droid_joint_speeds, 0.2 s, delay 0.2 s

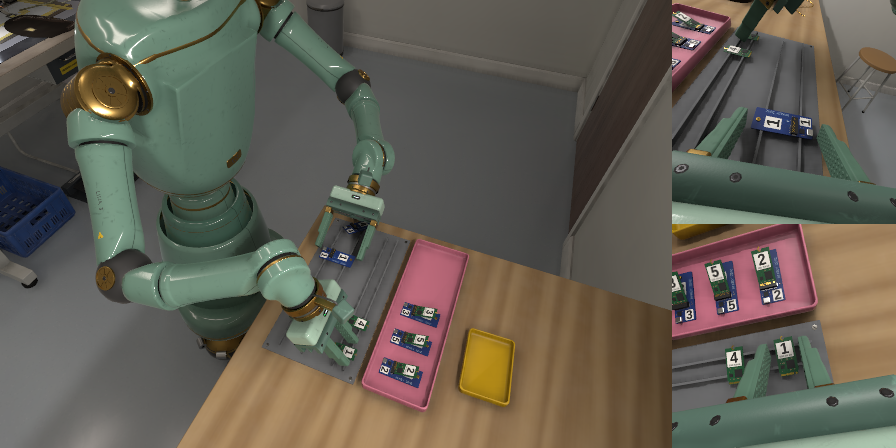R joints 50 40 -24 93 72 -97 -135, 644 -342 23, 52 6 -85, 9 -100 -2, 33. L joints 66 11 -69 80 -105 47 -54, 535 -148 23, 7 -88 -47, -100 -7 -1, 81. Torso joints 219. Camera 785 -662 732, -30 60 -74, 89 45 0

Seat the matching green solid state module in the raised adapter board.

[0.00, 0.00, 0.00, 0.00, 0.00, 0.00, 0.00, 0.70, 0.01, 0.00, 0.00, -0.01, 0.01, 0.00, -0.01, 0.26, 0.000]
